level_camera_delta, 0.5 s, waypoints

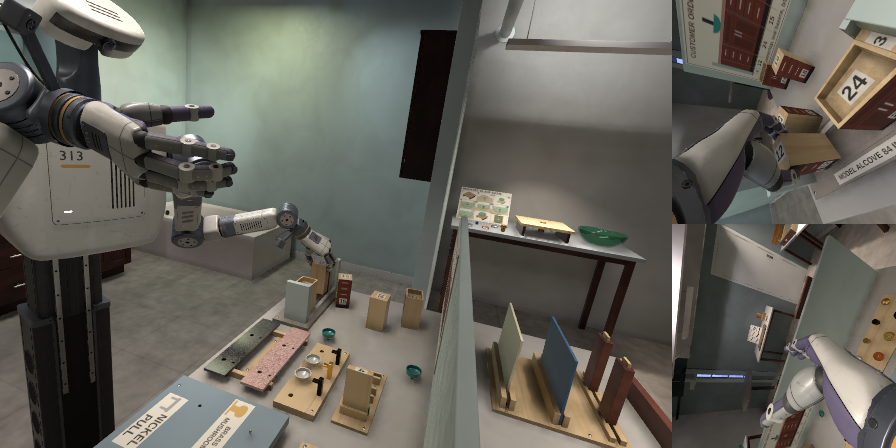R -147 14 440, 88 -12 46, 46 43 -78, 96, tips 15 -12 123, 21 106 124, 4 106 125, -13 107 122, -28 104 102. L -5 445 1179, 16 87 47, -94 -1 33, 49, tips 15 -14 124, 24 -79 125, 6 -79 125, -10 -43 56, -22 -42 51. Base. Camera 579, 3 24 97, 99 -11 0

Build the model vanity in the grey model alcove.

R500500500 L504517508501500499485t502472494i499516498m500513497r500500500l500500500 B500500500
